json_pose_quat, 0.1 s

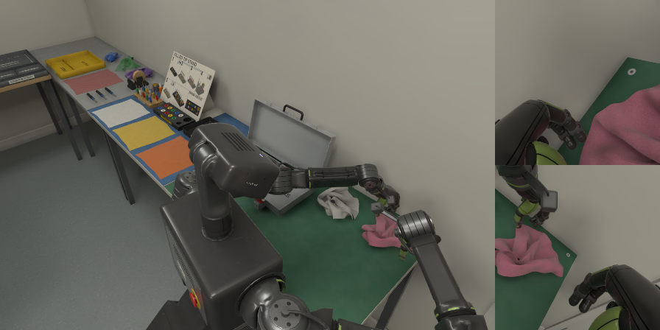R 517 -174 162, 0 -1 -100, 98 19 0, 40, tips 15 19 124, 24 74 125, 6 74 125, -10 40 66, -21 39 59. L 696 31 38, 1 1 -100, -98 20 0, 35, tips 15 -22 124, 24 -72 125, 6 -71 125, -10 -40 67, -22 -39 60. Base. Camera -154 -446 937, 39 68 -62, 86 -51 -2
{"right": {"position": [0.517, -0.174, 0.162], "rotation": [0.002, 0.635, 0.773, -0.003], "gripper": 0.040, "thumb": [0.015, 0.019, 0.124], "index": [0.024, 0.074, 0.125], "middle": [0.006, 0.074, 0.125], "ring": [-0.010, 0.040, 0.066], "little": [-0.021, 0.039, 0.059]}, "left": {"position": [0.696, 0.031, 0.038], "rotation": [0.004, -0.633, 0.774, 0.000], "gripper": 0.035, "thumb": [0.015, -0.022, 0.124], "index": [0.024, -0.072, 0.125], "middle": [0.006, -0.071, 0.125], "ring": [-0.010, -0.040, 0.067], "little": [-0.022, -0.039, 0.060]}, "base": [0.000, 0.000, 0.000]}

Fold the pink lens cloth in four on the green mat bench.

{"right": {"rotation": [0.003, 0.634, 0.773, -0.004], "ring": [-0.010, 0.040, 0.065]}, "left": {"position": [0.696, 0.030, 0.032], "rotation": [0.004, -0.635, 0.773, 0.001], "little": [-0.021, -0.039, 0.060]}}
